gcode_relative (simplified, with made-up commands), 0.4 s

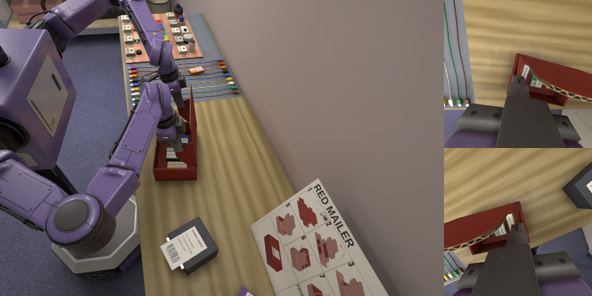R 480 -112 188, 24 -3 -97, -16 -99 -1, 2. L 496 94 188, 24 -1 -97, -1 -100 1, 2. Base. Camera 489 -613 832, 16 59 -79, 98 -15 9

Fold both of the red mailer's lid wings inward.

T1 G91 G1 X5.0 Y1.8 Z-18.0 A-1.4 B-13.0 C-0.2 S0.0
T2 G91 G1 X5.1 Y2.8 Z-18.3 A-0.8 B-13.4 C0.5 S0.0
